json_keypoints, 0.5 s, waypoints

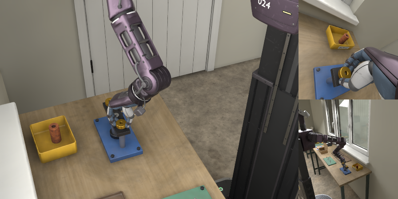R 405 -241 111, 0 0 -100, 39 -92 0, 22, tips 13 21 104, 21 56 105, 5 56 105, -9 36 47, -18 35 43. Base. Camera 930 441 939, -51 -55 -65, -73 68 0
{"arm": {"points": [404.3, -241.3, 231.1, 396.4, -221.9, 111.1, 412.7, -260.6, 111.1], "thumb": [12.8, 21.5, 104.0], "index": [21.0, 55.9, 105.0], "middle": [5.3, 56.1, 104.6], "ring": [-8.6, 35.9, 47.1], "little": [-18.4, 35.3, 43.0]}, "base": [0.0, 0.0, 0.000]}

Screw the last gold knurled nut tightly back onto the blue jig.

{"arm": {"points": [405.3, -241.6, 232.0, 385.4, -219.1, 112.1, 425.2, -263.4, 112.0], "thumb": [12.5, 12.5, 104.3], "index": [20.1, 64.8, 105.1], "middle": [5.2, 65.9, 104.8], "ring": [-8.6, 35.4, 49.1], "little": [-18.4, 34.3, 45.0]}, "base": [-0.3, -0.1, 0.000]}
